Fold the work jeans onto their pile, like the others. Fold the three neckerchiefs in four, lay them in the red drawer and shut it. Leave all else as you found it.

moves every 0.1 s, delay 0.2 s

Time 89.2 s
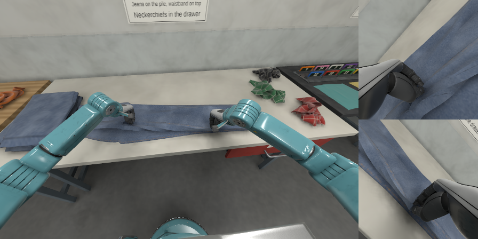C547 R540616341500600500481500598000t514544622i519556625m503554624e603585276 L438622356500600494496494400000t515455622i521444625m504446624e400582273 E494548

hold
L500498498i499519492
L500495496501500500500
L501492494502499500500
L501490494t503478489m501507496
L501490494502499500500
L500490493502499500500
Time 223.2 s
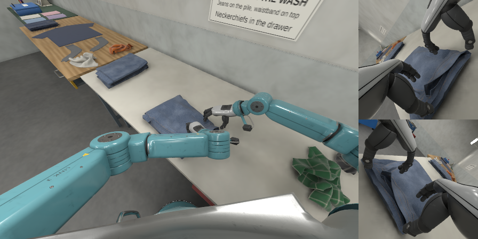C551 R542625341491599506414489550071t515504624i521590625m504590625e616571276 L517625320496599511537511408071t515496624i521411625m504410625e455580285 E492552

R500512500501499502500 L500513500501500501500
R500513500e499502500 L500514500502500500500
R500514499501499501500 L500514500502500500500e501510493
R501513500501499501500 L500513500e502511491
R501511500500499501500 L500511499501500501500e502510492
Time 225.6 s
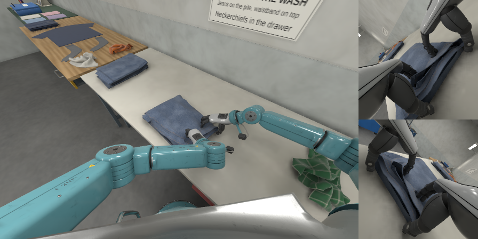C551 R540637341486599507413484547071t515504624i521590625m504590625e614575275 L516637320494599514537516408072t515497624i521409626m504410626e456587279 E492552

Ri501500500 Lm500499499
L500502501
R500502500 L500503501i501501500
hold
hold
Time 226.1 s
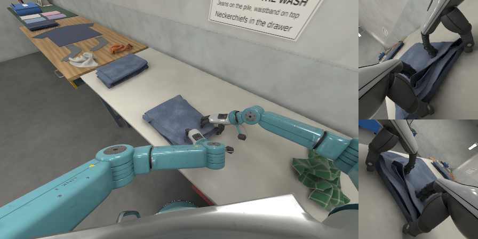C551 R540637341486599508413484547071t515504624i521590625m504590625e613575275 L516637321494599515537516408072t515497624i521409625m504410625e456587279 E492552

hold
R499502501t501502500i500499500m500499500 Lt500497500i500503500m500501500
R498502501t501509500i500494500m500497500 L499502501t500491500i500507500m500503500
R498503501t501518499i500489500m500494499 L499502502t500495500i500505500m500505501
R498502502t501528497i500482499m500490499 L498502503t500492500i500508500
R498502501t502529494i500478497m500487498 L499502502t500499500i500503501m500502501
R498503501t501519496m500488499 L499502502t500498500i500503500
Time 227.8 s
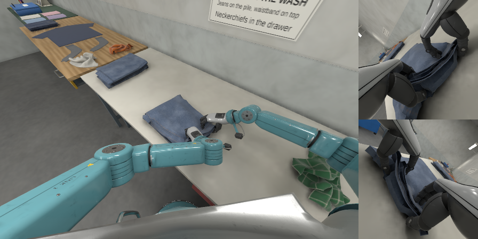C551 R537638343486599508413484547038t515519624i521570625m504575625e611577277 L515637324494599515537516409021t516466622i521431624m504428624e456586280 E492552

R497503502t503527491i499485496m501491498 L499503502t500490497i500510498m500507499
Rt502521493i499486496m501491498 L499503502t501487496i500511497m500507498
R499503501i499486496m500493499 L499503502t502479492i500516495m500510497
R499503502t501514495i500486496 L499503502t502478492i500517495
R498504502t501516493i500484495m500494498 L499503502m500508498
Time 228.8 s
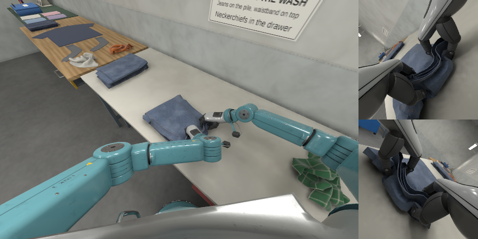C551 R535637344486599508413484547006t517541621i521561624m504563624e609578279 L514636326494599515537516408012t517463622i521436625m504436624e455586281 E492552

R497503502 L498503503t501478491i499518494
R497503502 L498503503500500500500i500519494
Rt501521491i499483494 Li500519493m501508497
R498503501m501493497 L498503502t501477490i499519493
Rt502521491 Lt501476490
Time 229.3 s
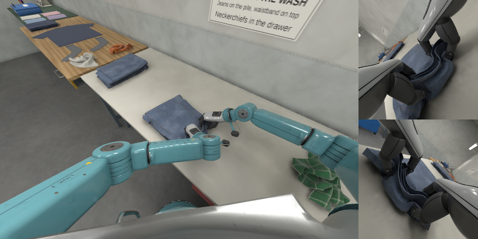C551 R534637345486599507413484547006t517540621i521560624m504561624e609578279 L514636327494599515537516408010t517463622i521437625m504438624e455586281 E492552

Rt502522491i500482493 Lm500508497
R499503501 L499503501
R499502501 L499503501i500519492m500508497
Rt502522490m500492497 Lt502475489i500519493
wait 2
Ri500481493
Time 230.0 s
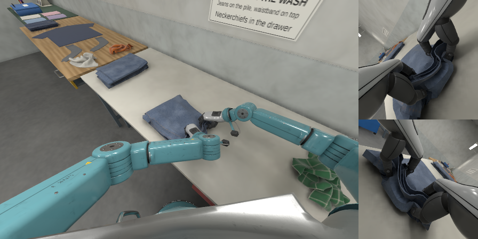C551 R534637344486599507413484547005t517541622i520561625m504561625e608578279 L514636327494599515537516409009t517463623i522438625m504439624e455586281 E492552

Lm500508497
hold
Li498519493
Rt501523489
R499502500 L499501500m501508497
R499497501 L498497501
R498492502 L497493501t503474489
R498486503 L497487502
R498482504 L497483503i501519492m500508497
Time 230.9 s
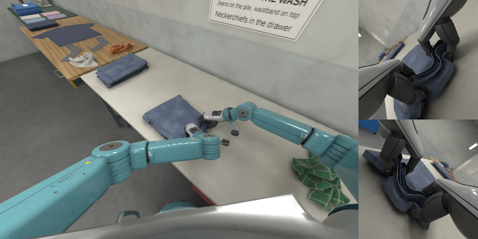C551 R534636345486599507413484547005t518540622i522560625m504561625e609578279 L514635327494599515537516408009t516463623i519439625m504440624e454585281 E492552

R497480505 L496481504i501520492m500509497
R496480505 L496482504t503474488
R496480505m501492496 L496482504
R496481506 L496482504t502473488
R496483506 L495483505e495490508
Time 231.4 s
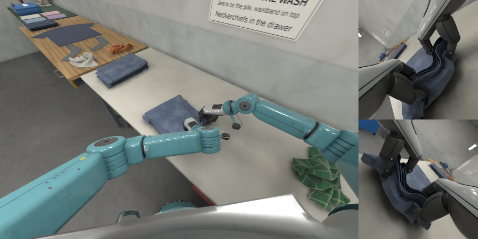C551 R533627347486599507413485547005t518540622i522560625m504561625e609575281 L512626329494599515537516408009t516463623i523440625m504440625e452583284 E492552

R496485506 L495485505m501510496e494486510
R496489505 L496488505i497520492e495487509
R497492503 L497491503e497490507
Lt502472488
R500498501 L500498500
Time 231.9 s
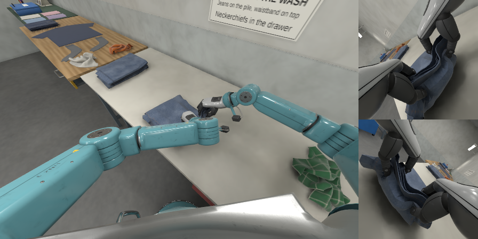C551 R531619349486599507413485547005t518540622i523560625m505561624e608573284 L509619331494599515537516408009t516464624i522440625m505440625e449578288 E492552

hold
R500500500 Lt503471487
Li499520492m500511496
hold
Lm500511495
hold
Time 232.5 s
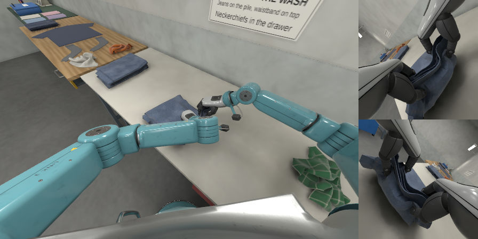C551 R530618350486599507413484547005t518540622i523560625m505561624e608573285 L509618331494599515537516408008t516463624i522441625m505440625e449577288 E492552

hold
R497495503 L497495503
R492489507 L493489507e493490506
R487481512500500499500 L488481512499500499500e487479513
R484477515 L484476516e483471516
R483474517500500499500 L483473517499501499500e482466516
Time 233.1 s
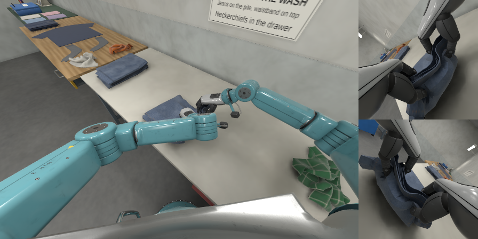C551 R528616352486599507413485547005t518540622i523560625m505561624e606573286 L507615333494599514537516408008t516464624i525442625m505440625e448575290 E492552

R482473517499500499500 L483472517498501500500e483467513
R482472517 L483472517e485474509
R483472517500500499500 L483472517499500499500e486481506
R483472517500500498500 L483472516499500499500e486483504
R483472516 L484472516
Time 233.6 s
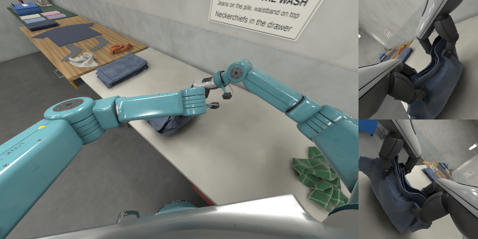C552 R520602361488599506413487547005t518540622i523560625m505561624e597569296 L499601342495599512537513408008t516464624i525442625m504440625e439560297 E492552

R483472516500500499500 L484471516499500500500
R484472516500500499500 L484471516498500499500
R484473515500500499500 L485472515
R486475513500500499500 L486475514499500500500
R489479511500500499500 L489479511499500500500m500511495
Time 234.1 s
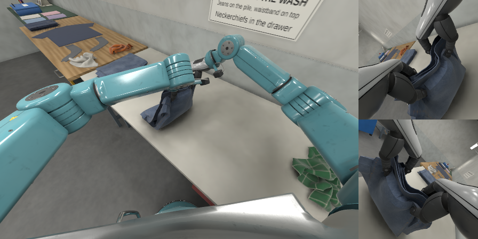C552 R510586370491599505412489547005t518540622i523560625m505561624e583559307 L489586351497600509537510408008t516464624i525442625m504440625e432550298 E492552

R491484509500500499500 L492483508
R494490505 L495489504
hold
L500498500
hold
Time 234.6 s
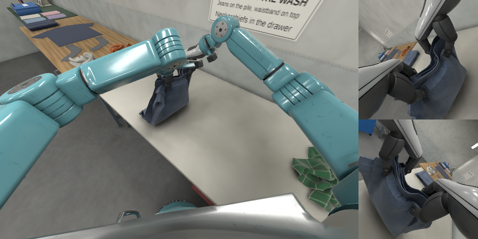C552 R506579374492600504412491547005t518540622i523560625m505561624e577554311 L486579355497600508537509408008t516464624i525442625m504440625e430546299 E492552

hold
R500499500
hold
R500498500 L500497499
R500494499e498497499 L500493499e502500499
R500487499e495493498 L500486499e504500496
R500480499e492487496 L501479499e507497494
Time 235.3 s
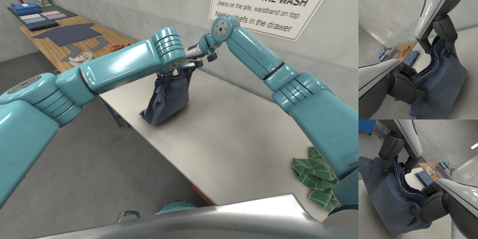C552 R506579374492600505412491547005t518540622i523560625m505561624e577555311 L486579355497600508537509408008t516464624i525442625m504440625e430547299 E492552

R500474499e491482496 L500474499e508492493
R500470499e491478497 L500470499e509489494
R500473499e493479497 L500473499e507488494
R500478500e494480497 L501477500e506487495
R500481500e495482497 L500480500e505487495
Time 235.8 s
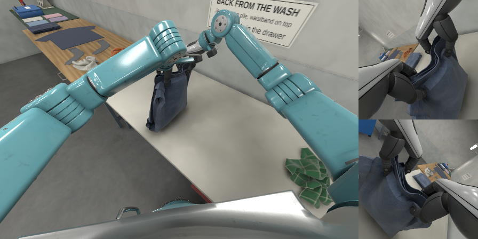C552 R506577377492600505412491547005t518540622i523560625m505561624e573557312 L485576358497600508537509408008t516464624i525442625m504440625e433554299 E492552

R500482500e495482497 L500482500e504487495
R500481499e495482497 L500480500e505486495
R500479499e495480497 L500478500e506486495
R500479500e494480497 L500478499e506486495
R500479500e494480497 L500479499e506486495
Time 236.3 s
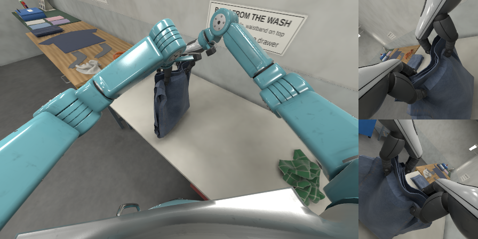C552 R506577379492600504412491547005t518540622i523560625m505561624e569557313 L485576361497600508537509408008t516464624i525442625m504440625e437557299 E492552

R500480500e494480497 L501479500e507487495
R500481500e494481497 L501480500e509489494
R499485499e494484497 L500485500e508492493
Re495492497 L500492500e508499494
R500498500 Le505503497
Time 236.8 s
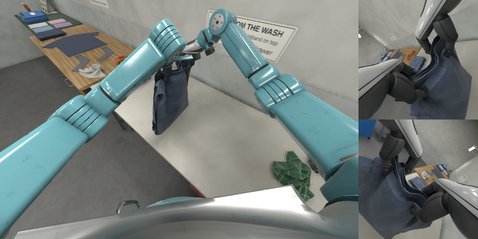C552 R505578382492600505412491547005t518540622i523560625m505561624e566559314 L485578363497600508537509408008t516464624i525442625m504440625e440562298 E492552

hold
hold
hold
hold
hold
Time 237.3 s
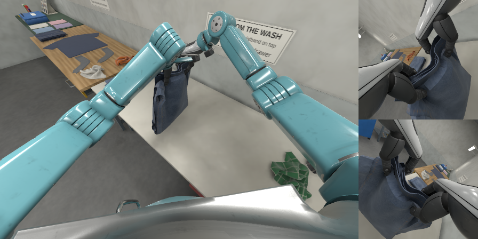C552 R505579382492600504412491547005t518540622i523560625m505561624e565559313 L484579363497600508537509408008t516464624i525442625m504440625e442564297 E492552

hold
hold
hold
L500498499
hold
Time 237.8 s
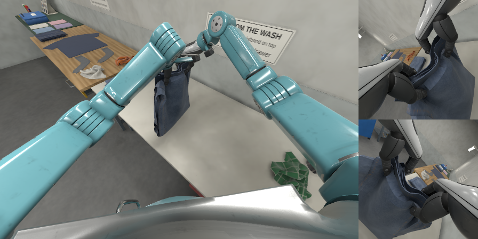C552 R505579382492600505412491547005t518540622i523560625m505561624e565559313 L485579363497600508537509408008t516464624i525442625m504440625e442564297 E492552

hold
hold
hold
hold
hold
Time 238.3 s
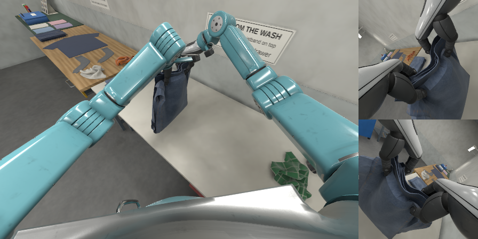C552 R505579382492600505412491547005t518540622i523560625m505561624e565559313 L485579363497600508537509408008t516464624i525442625m504440625e442564297 E492552

hold
hold
hold
hold
hold
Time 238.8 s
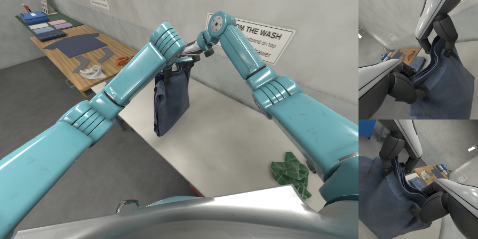C552 R505579382492600505412491547005t518540622i523560625m505561624e565559313 L485579363497600508537509408008t516464624i525442625m504440625e442564297 E492552

hold
hold
hold
hold
hold
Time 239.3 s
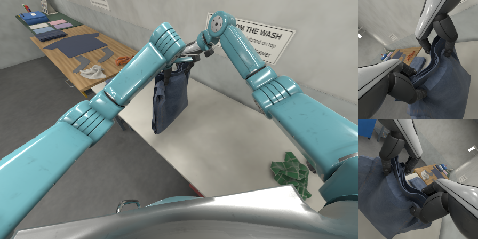C552 R505579382492600505412491547005t518540622i523560625m505561624e565559313 L485579363497600508537509408008t516464624i525442625m504440625e442564297 E492552

hold
hold
hold
hold
hold
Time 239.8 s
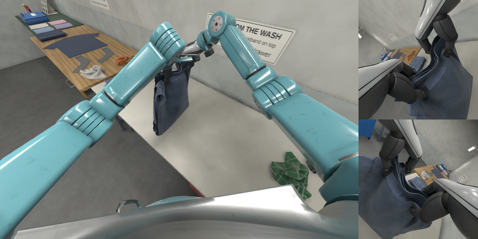C552 R505579382492600505412491547005t518540622i523560625m505561624e565559313 L485579363497600508537509408008t516464624i525442625m504440625e442564297 E492552

hold
hold
hold
hold
hold
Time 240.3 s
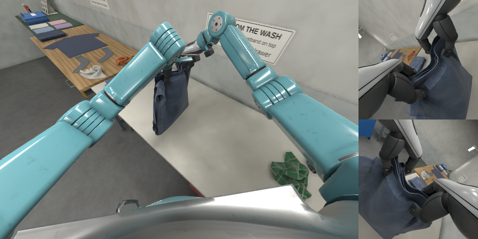C552 R505579382492600505412491547005t518540622i523560625m505561624e565559313 L485579363497600508537509408008t516464624i525442625m504440625e442564297 E492552

hold
B500501500
B502504498
B504507496
B506511494
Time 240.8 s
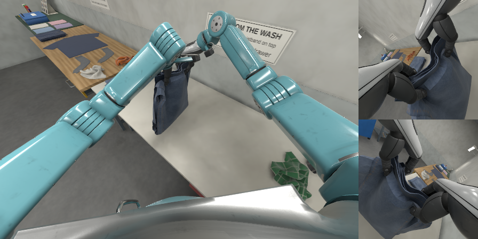C551 R505579382492600505412491547005t518540622i523560625m505561624e565559314 L484579363497600508537509408008t516464624i525442625m504440625e441564297 E492552

B507516493
B509520491
B511523489
B513527486
B515530485
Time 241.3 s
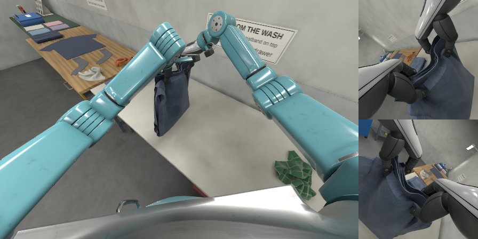C551 R505579382492600505412491547005t518540622i523560625m505561624e566559314 L485579363497600508537509408008t516464624i525442625m504440625e443564296 E492552

B517534483
Ri497481492 B518537482
B520541480
B521544478
B523546477
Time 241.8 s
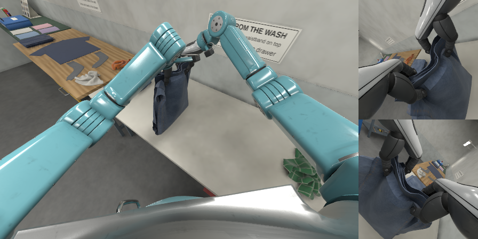C552 R505579382492600505412491547005t517540622i521560625m505560624e567559313 L485579363497600508537509408008t517464624i525442625m504440625e443564296 E492552

B525549476
Rm500492497 B526552474
B527554473
B528556472
B529558471
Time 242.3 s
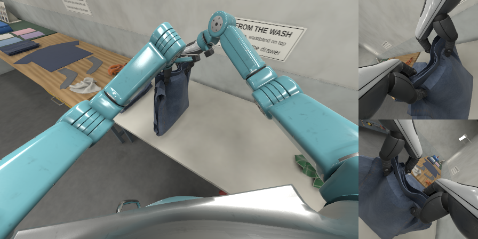C552 R505579382492600505412491547005t516540622i520560625m505560625e567559313 L485579363497600508537509408008t517464624i525442625m504440625e444564295 E492552

B530560470
B531562469
B532564469
B533565468
B534565467
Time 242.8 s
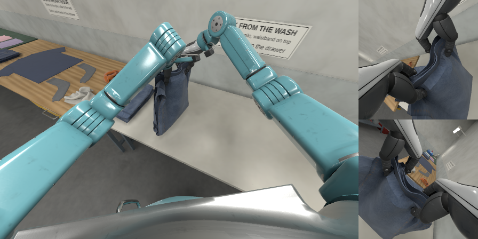C551 R505579382492600505412491547005t516540622i519560625m505560625e565559314 L485579363497600508537509408008t517464624i525442625m504441625e442564297 E492552

B534566467
B534566467
B534567467
B534567467
B534567467
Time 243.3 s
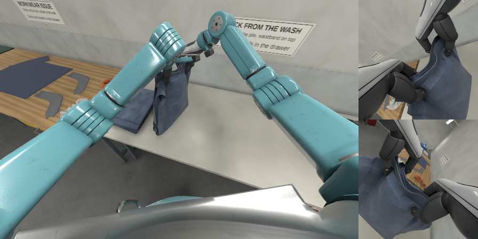C551 R505579382492600505412491547005t516540622i519560625m505560625e565559314 L485579363497600508537509408008t517464624i525442625m504441625e442564297 E492552

Lt502470486 B533566467
B533566467
B533565467
B533564468
B532563469
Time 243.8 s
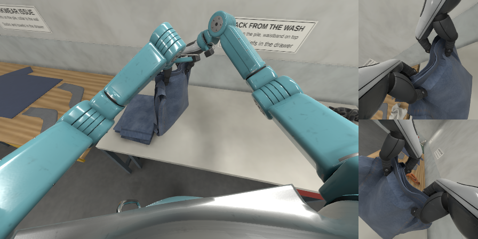C551 R505579382492600505412491547005t515540622i519560625m505560625e568559313 L485579363497600508537509408008t517464624i525442625m504441625e445564295 E492552

B531561470
B530559470
B529558471
B527556472
B526553474
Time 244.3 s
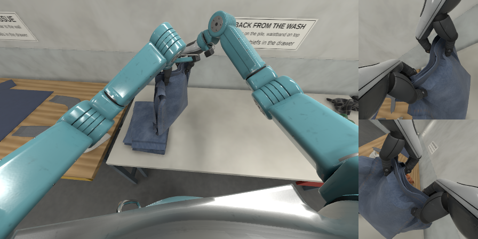C552 R505579382492600505412491547005t515540622i519560625m505560625e568559313 L485579363497600508537509408008t517464624i525442625m504441625e444564295 E492552

B525550475
B524548476
B523545477
B521542479
B519539481
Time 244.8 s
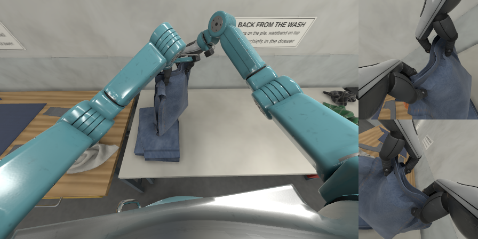C552 R505579382492600505412491547005t515540622i519560625m505560625e567559313 L485579363497600508537509408008t517464624i525442625m504441625e444564295 E492552

B517536483
B516533484
B514529486
B512525487
B510521489
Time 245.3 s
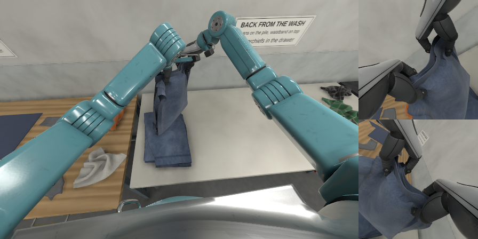C552 R506579382492600505412491547005t515540622i519560625m505560625e566559313 L485579363497600508537509408008t517464624i525442625m504441625e443564296 E492552

B509518491
B507514493
B505510495
B503506497
hold
